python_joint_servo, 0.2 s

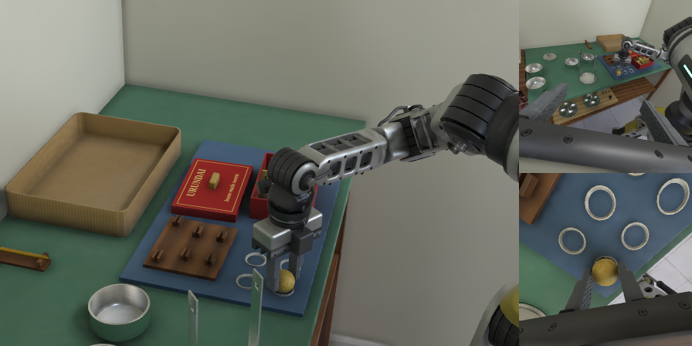R joints -44 39 39 127 -127 97 92, 194 -435 36, 0 1 -100, -100 3 0, 36. L joints 38 53 -4 141 -63 72 -16, 271 91 385, 6 -91 -41, -100 -3 -8, 110. Torso joints 437. Base. Camera 941 270 878, -59 -61 -53, -74 67 5
right.servo_j([-0.772, 0.689, 0.674, 2.220, -2.212, 1.696, 1.597])
right.gripper.move(0.036)
left.servo_j([0.655, 0.927, -0.072, 2.469, -1.103, 1.254, -0.286])
left.gripper.move(0.110)
torso.move(0.437)
base.move(0.000, 0.000, 0.000)

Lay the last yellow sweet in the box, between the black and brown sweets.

right.servo_j([-0.773, 0.697, 0.707, 2.243, -2.185, 1.730, 1.607])
right.gripper.move(0.035)
